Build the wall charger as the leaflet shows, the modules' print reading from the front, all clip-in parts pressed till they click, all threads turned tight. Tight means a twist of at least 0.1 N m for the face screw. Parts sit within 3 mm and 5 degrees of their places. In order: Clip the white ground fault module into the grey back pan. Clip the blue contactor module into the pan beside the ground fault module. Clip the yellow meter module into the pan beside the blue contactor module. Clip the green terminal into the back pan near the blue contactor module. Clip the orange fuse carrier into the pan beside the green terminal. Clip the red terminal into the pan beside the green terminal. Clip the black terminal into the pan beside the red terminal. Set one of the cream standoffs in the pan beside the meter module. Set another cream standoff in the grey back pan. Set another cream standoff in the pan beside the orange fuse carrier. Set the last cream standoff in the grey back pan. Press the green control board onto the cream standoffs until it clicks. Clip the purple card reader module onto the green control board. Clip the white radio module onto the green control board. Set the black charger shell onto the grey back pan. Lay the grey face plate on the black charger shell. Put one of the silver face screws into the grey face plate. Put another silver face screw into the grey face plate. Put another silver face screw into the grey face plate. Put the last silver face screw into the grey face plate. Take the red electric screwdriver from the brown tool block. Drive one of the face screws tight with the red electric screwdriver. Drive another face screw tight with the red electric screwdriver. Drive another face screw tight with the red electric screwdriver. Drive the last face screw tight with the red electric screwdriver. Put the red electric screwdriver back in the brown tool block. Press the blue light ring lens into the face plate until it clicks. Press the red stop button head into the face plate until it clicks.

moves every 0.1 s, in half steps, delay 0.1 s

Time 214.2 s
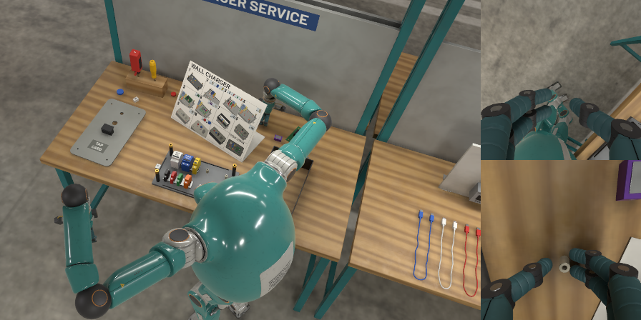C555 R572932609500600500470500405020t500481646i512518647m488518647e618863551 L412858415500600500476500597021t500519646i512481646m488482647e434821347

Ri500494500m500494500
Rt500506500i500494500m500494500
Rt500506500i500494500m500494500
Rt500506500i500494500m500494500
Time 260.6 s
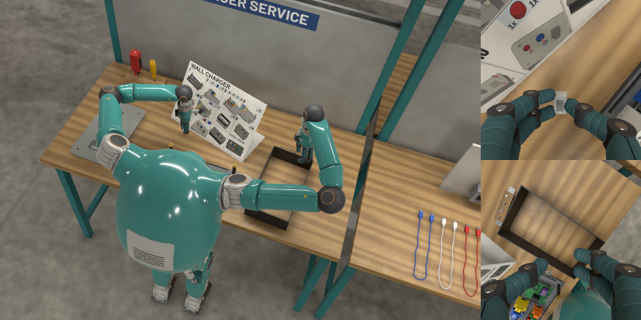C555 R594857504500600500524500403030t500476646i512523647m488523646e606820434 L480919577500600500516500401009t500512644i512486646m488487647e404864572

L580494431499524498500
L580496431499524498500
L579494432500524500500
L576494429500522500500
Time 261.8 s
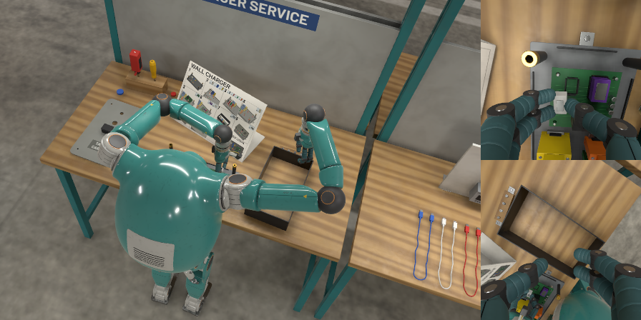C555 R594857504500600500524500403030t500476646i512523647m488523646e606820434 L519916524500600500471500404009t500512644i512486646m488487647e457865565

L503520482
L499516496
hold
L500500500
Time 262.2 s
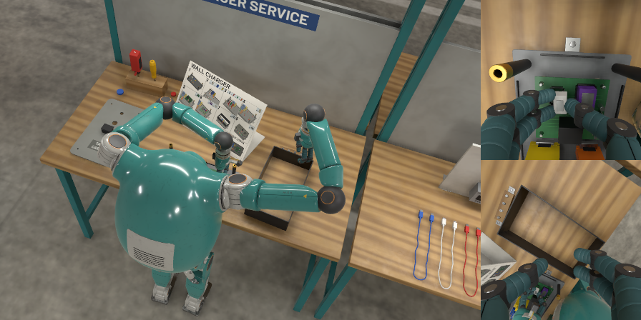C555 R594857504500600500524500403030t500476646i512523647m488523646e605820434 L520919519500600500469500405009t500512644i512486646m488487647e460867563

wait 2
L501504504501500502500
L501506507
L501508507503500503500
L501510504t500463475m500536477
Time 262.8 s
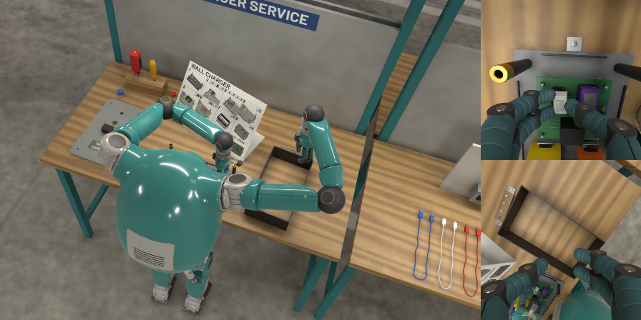C555 R594857504500600500524500403030t500476646i512523647m488523646e605820434 L520920520499600500469500405009t500512644i512486646m488487647e460867563

L501510502
L500510500
L498510501
L498510501
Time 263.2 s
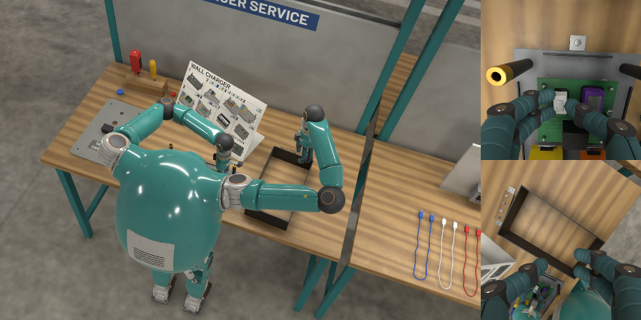C555 R594857504500600500524500403030t500476646i512523647m488523646e605820434 L520922521498600501469501405009t500512644i512486646m488487647e460868562

L500512500
L500516500
L500516500
L500520500
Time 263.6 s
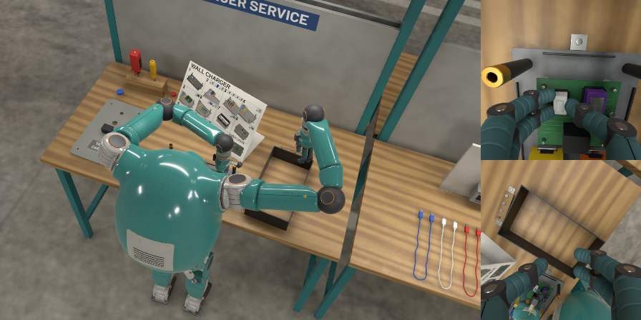C555 R594857504500600500524500403030t500476646i512523647m488523646e605820434 L520923521498600501469501405009t500512644i512486646m488487646e460868562

L500522500
L502524499t500461471i500531483m500534480
L502528499
L500532500
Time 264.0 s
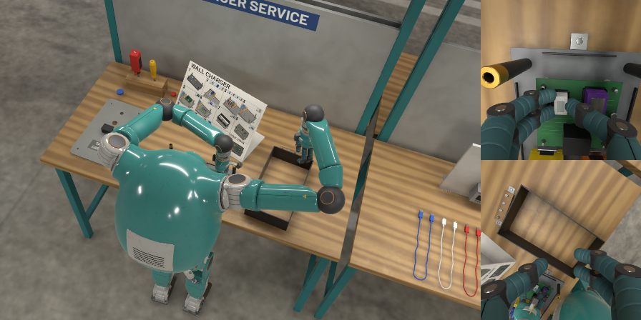C555 R593857504500600500524500403030t500476646i512523647m488523646e606820434 L520924521499600502468501405009t500513644i512487645m488487646e460869562

L503500500
hold
hold
hold
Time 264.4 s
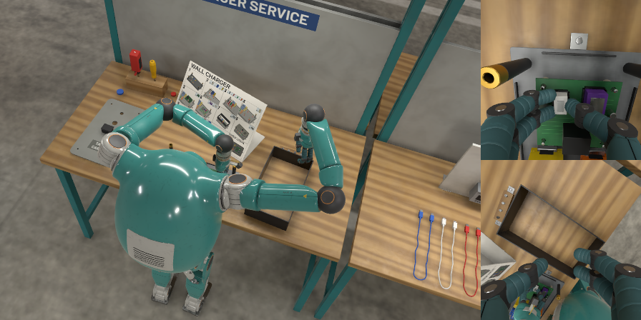C555 R594857504500600500524500403030t500476646i512523647m488523646e606820434 L520924521498600502468501405009t500513644i512487645m488487646e460869562

hold
R501502502
L501500502500500500500
hold
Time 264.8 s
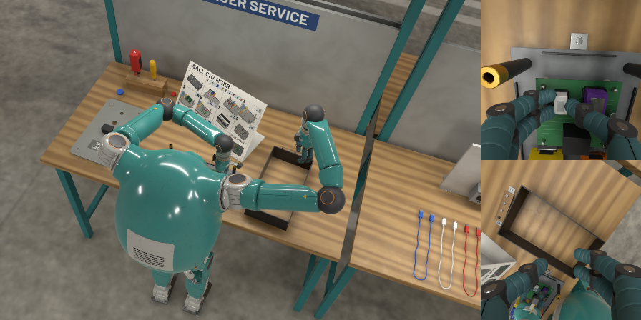C555 R594857504500600500524500403030t500476646i512523647m488523646e605820434 L520924521498600502468501405009t500513644i512487645m488487646e460868562

hold
hold
L500500500500500500500
hold
hold
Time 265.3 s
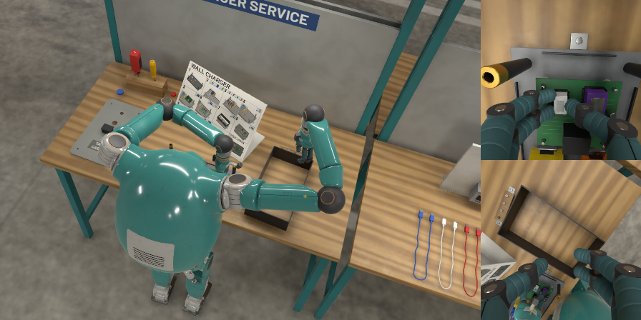C555 R594857504500600500524500403030t500476646i512523647m488523646e606820434 L520924521499600503468502405009t500513644i512486645m488487646e460868562

hold
Lt500466478i500528486m500530484
Lt500484493i500512496m500514495
Lt500501500i500500501m500499500
Lt500502500i500498500m500498500
Lt500502500i500497500m500497500
Lt500501499
hold
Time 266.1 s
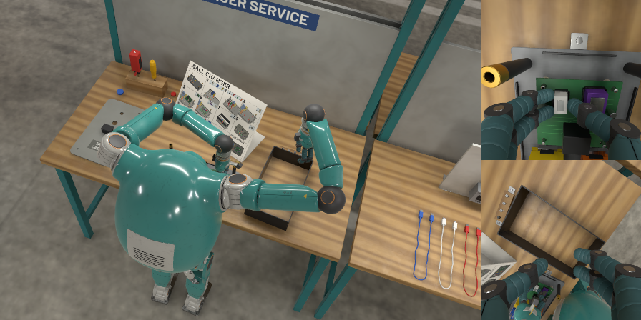C555 R594857504500600500524500403030t500476646i512523647m488523646e606820434 L520924521499600502468502405016t500516644i512483646m488484647e460868562

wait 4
L500490500498498501500
L503480500
L503476500t500501501i500499500m500497500
L500478500t500503501
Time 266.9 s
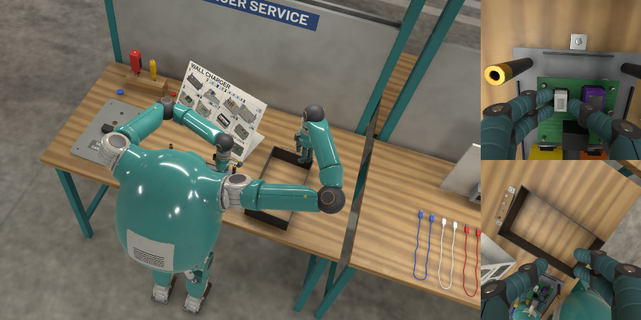C555 R594857504500600500524500403030t500476646i512523647m488523646e606820434 L520922521498600502469501405016t500517644i512483646m488484647e460867562

L500486500i500498501
Lt500503501
hold
hold
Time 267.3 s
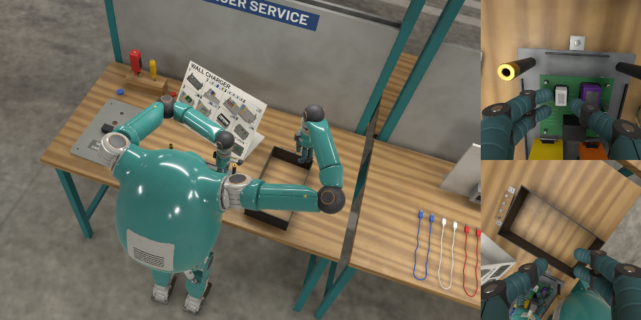C555 R594857504500600500524500403030t500476646i512523647m488523646e606820434 L520919521498600502469501405022t500520645i512481647m488481647e461865562

L500486500t500502501i500498500m500498500
L500468500
L498452501t500502500
L498448501e504444507
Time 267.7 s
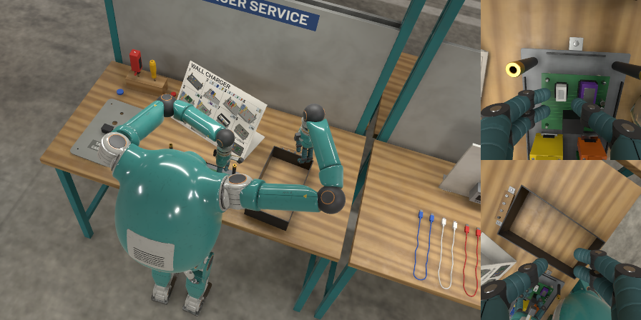C555 R594857504500600500524500403030t500476646i512523647m488523646e606820434 L520914521498600502469501405025t500521646i512480647m488479647e461863563

L500456500e502446506
L500472500e501472502
L500486500
hold
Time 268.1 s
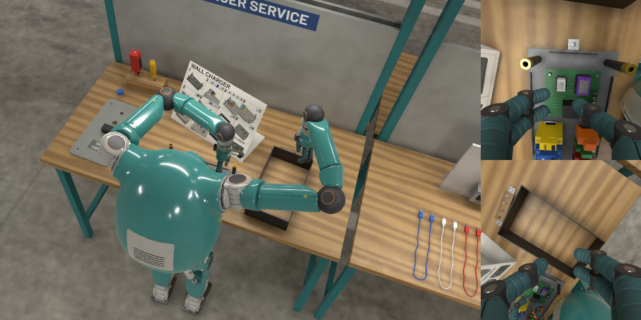C555 R594857504500600500524500403030t500476646i512523647m488523646e606820434 L520905521498600502469501405026t500522645i512479647m488479647e462854564

L500500500
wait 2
B500499494
B500496484
B499493473
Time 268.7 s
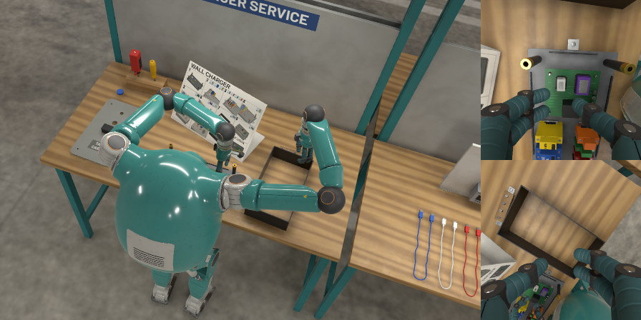C555 R594857504500600500523500403030t500476646i512523647m488523646e605820433 L521905521498600502469501405026t500522645i512479647m488479647e462854564

B499491462
B499488453
B498486444
B498485437
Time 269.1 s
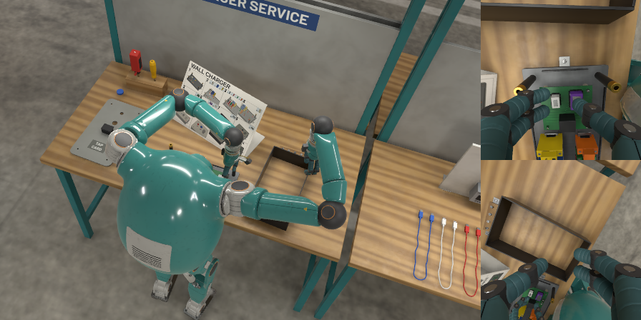C555 R601857488500600500512500401030t500476646i512523647m488523646e604820417 L530905514498600502458501409026t500522645i512479647m488479647e477854563

B498484431
B498482427
B497481424
B497481423
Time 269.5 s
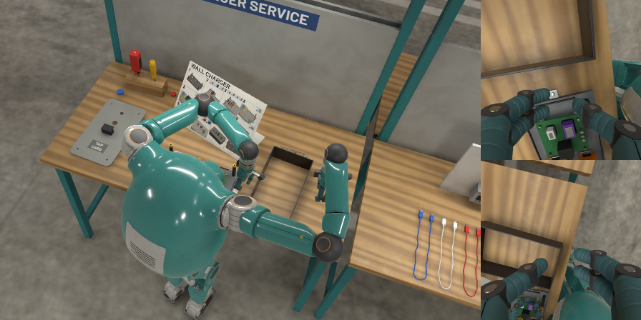C555 R609857459500600500492500400030t500476646i512523647m488523646e597820388 L545905498499600502440501420026t500522645i512479647m488479647e503854557

B497482423
B498482425
B498483429
B498484435
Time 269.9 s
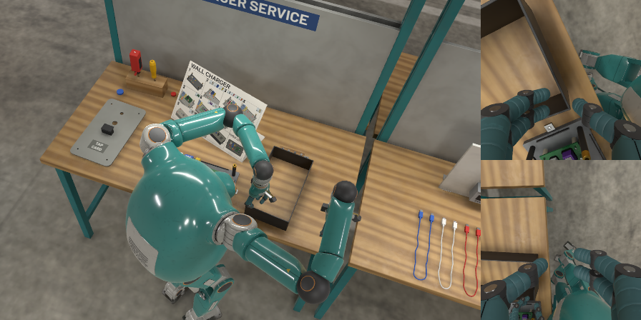C555 R610857423500600500469500405030t500476646i512523647m488523646e583820357 L557905477499600503423501436026t500522645i512479647m488479647e530854544

B498486442
B498488450
B499491460
B500493471
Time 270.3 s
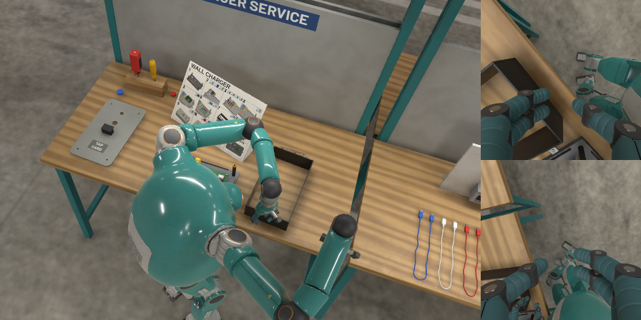C555 R606857396500600500452500412030t500476646i512523647m488523646e566820337 L563905458500600503413501451026t500522645i512479647m488479647e549854530

B500495481
hold
hold
hold
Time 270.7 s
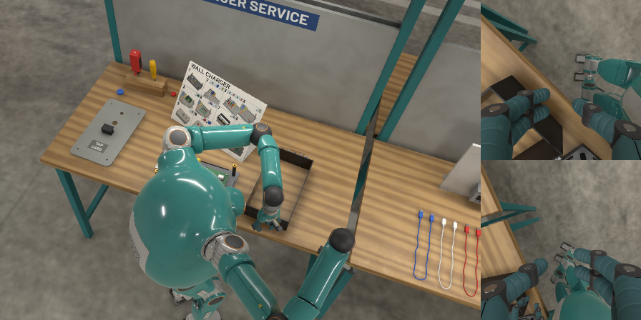C555 R603857387500600500446500416030t500476646i512523647m488523646e560820330 L564905452500600503410501457026t500522645i512479647m488479647e555854524

hold
hold
hold
R493508516t500503499i500498499 L507500517500498500500
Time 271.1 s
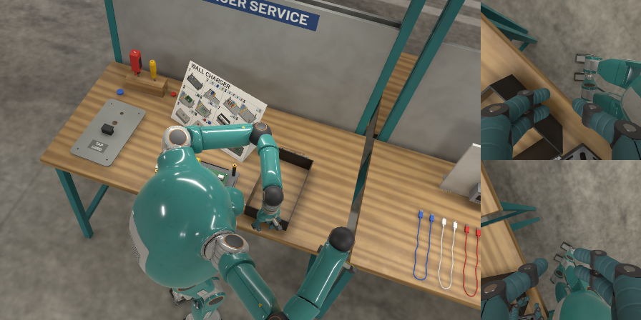C555 R603857388500600500447500415030t500476646i512523647m488523646e560820331 L564905452500600503410501456026t500522645i512479647m488479647e554854524

R486518535t500510497i500492498m500494499 L513500539500496500500
R478532559500498500500t500504499i500497499m500498500 L523500566500492500500
R473540574500496500500t500510497i500492498m500492498 L532500584500486500500
R468546584500496500500t500496502i500502501m500501501 L538500595500482500500
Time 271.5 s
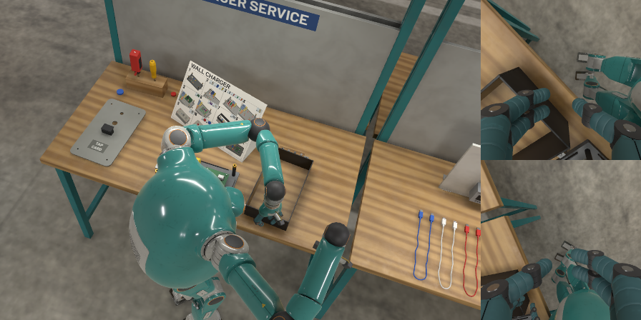C555 R600861395500600500447500415020t500482644i512519645m488520646e565822332 L567905460500600503412501453026t500522645i512479647m488479647e552854531

R466548588500496500500 L537500597498480500500
R464548588502494502500 L537498599498478500500
R464546586502494502500 L537500599500478500500
R466548586500494500500t500499500e577534576 L539500597500476500500
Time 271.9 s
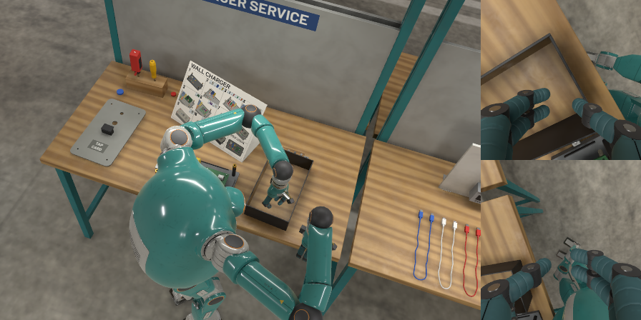C555 R593871414500600500450500413024t500479646i512520646m488520647e582830342 L575905482499600501420500441026t500522645i512479647m488479647e544854548

R466548588500494500500 L537500597500476500500
R466548588500494500500 L537498599500476498500
R466548588502494500500 L537498599500474498500
R464548586502496500500 L537500597500474500500
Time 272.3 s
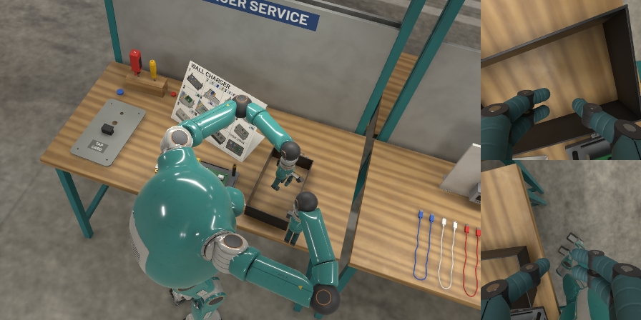C555 R585882433500600499454500411025t500478646i512521646m488521647e598838361 L583905504499600501432500427026t500522645i512479647m488479647e535854560

R464546586500496500500 L537500597500476500500
R466548586500494500500 L537500597500478498500
R466548586502494500500 L537500599500478498500
R466548586502496500500 L537500599500480500500
